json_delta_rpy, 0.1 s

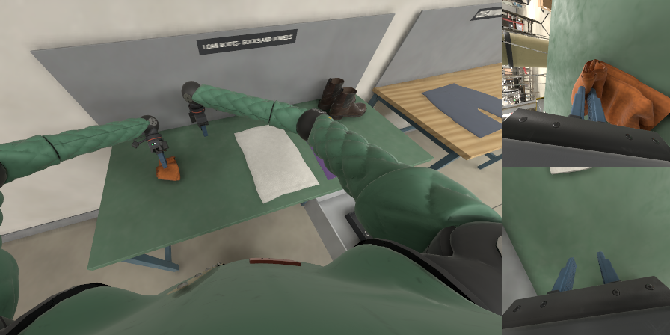R 820 141 322, 0 0 -100, -96 -29 0, 40. L 676 341 249, -73 -22 -64, 62 18 -77, 7. Base. Head -8 54. Camera 138 -5 916, 57 -8 -81, -14 -99 0

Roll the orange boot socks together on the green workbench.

{"right": {"position": {"x": 0.5, "y": 0.0, "z": -0.4}}, "left": {"position": {"x": 0.5, "y": 0.0, "z": -0.3}, "grip": 0.43}}
